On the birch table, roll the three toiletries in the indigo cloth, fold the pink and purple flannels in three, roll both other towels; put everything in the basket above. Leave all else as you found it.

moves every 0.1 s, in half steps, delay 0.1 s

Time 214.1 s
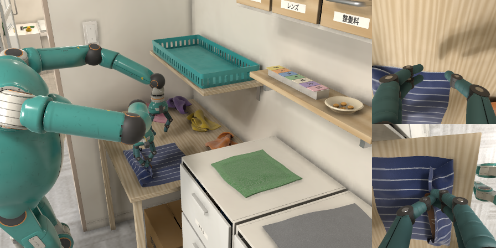C526 R458702584502600501408502462000t500496646i512501647m488504647e457629510 L468700650500600500592500538042t500530646i512471647m488471647e400614663

R514504503491500520500
R515506506493500521500
R515506506491500520500
R513504505491500520500
R510502503491500520500
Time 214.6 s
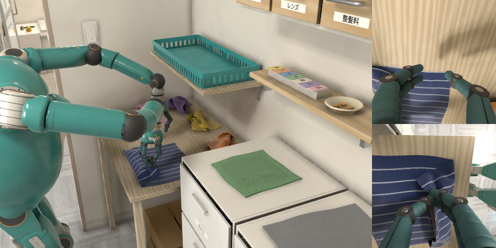C526 R462703585482598492409480462000t500496646i512501647m488504647e456631519 L468700650500600500592500538042t500530646i512471647m488471647e400614663

R506502501493500517500
R503502502497500510500
hold
hold
hold
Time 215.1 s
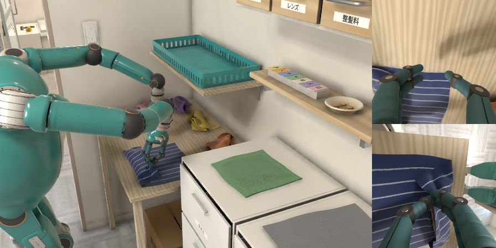C526 R463704585472595489412470463000t500496646i512501647m488504647e455632523 L468700650500600500592500538042t500530646i512471647m488471647e400614663

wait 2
R501502498499500497500t500511495i500493496m500492496
R503502499500500496500t500505497i500498497m500496497
R505502503503500495500t500492499i500510499m500507499
R507504504503502495500t500497500i500504500m500501500
R510504503501502494500t500487501i500514501m500510500
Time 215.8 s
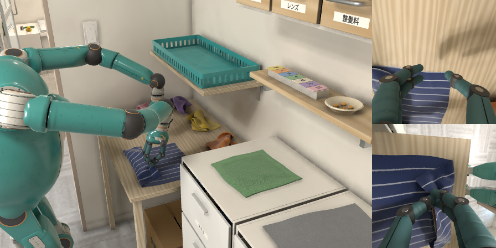C526 R463704586475596490411473463000t500494645i512504646m488506646e455632522 L468700650500600500592500538042t500530646i512471647m488471647e400614663

R510504503501500494500t500494501i500506501m500505500
R513502505502500492500t500489500i500511500m500511500
R518500505504500493500t500498500i500502500m500503500
R522498505505500491500t500492500i500508500m500508500
R521500507503500490500t500497500i500503500m500503500
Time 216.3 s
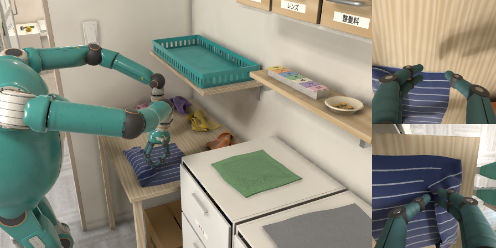C526 R468705587481598492409480463014t500484646i512515647m488515647e455631522 L468700650500600500592500538042t500530646i512471647m488471647e400614663

R517500507502500492500t500493500i500508500m500507500
R511500504504500493500
R506500501503500495500
hold
hold
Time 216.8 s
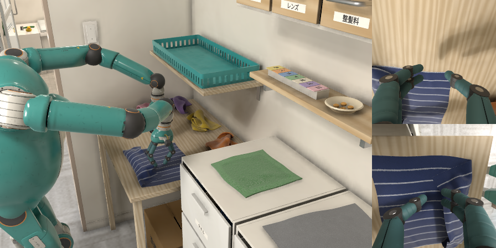C526 R471705588488599495408486463029t500477646i512523647m488522647e456631522 L468700650500600500592500538042t500530646i512471647m488471647e400614663

hold
R512496500502500497500t500497500i500502500m500503500 L507502495501500498500
R527494497503498490500t500496500i500503500e504486493 L514504487t500501500m500499500
R543492497504498489500t500495500i500504500m500505500 L522508480
R555490496506500490500t500497500m500503500 L526512478i500499500
R558492495506500490500t500496500i500504500m500505500 L526514478
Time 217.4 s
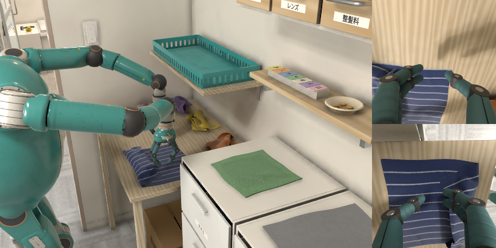C526 R478703588494600497408493462037t500472646i512526647m488526647e456628521 L472701647501600500592499538043t500531646i512471647m488471647e403617658

R555494496504500489500 L524512481
R548502497 L518514485
R540510497 L511516488
R537518500 L509516491
R532522500 L508516493
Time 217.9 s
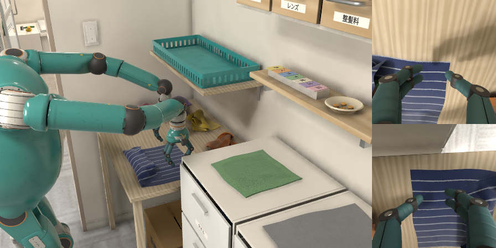C526 R491704587500600500408500462043t500469646i512529647m488530647e456628523 L477705642501600500592499538043t500531646i512470647m488470647e406621650

R526520498 L507514495
R517516498 L505508496
R507508499
L500502500
hold
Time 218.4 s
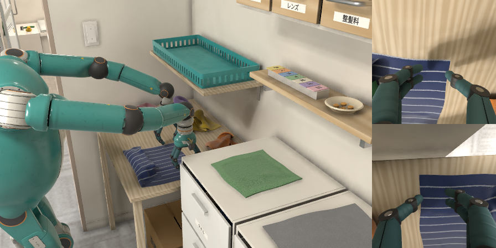C526 R497708587500600500408500462043t500469646i512529647m488530647e454631529 L478708641501600500592499538043t500531646i512470647m488470647e408624646

hold
R501508498 L505506496499500502500
R503516495501500503500 L508514493498500503500
R504522493500500504500 L509522491498500503500
R505520496 L506520494500500504500
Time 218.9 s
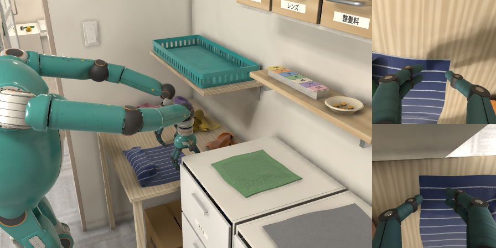C526 R497710586499600500408499462043t500469646i512529647m488530647e453633530 L479710640499600499592501538043t500531646i512470647m488470647e409629638

R501514498 L500514496e507534417
R500510500500500500500 L497510496500500500500e502524444
L497508501e500508488
R500504500 Le498496520
L497506501
